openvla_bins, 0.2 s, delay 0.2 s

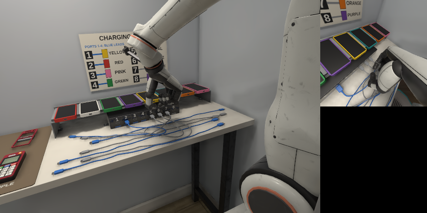R -13 9 729, -21 88 42, 73 -15 66, 3, tips 25 49 155, 25 85 157, 9 61 105, -14 57 94, -31 55 85. Base. Camera 343, -7 -93 -36

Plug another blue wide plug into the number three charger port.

110 132 120 129 100 118 6 128 128 128 128 128 128 128 128 128 128 128 128 128 128 128 128 128 128
